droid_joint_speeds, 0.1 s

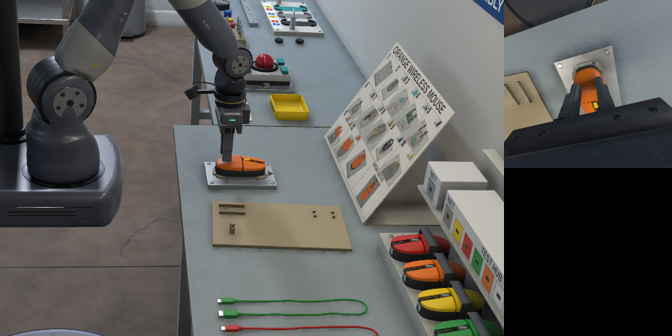R joints -19 35 107 0 38 -161, 408 124 865, 0 0 -100, 0 100 0, 26. Torso joints 503. Base. Camera 176 -1511 1697, 16 87 -46, 99 -14 8

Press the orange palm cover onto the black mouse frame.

[0.01, 0.04, 0.00, 0.00, -0.04, -0.01, 0.92, 0.000, 0.000, 0.000, 0.00]
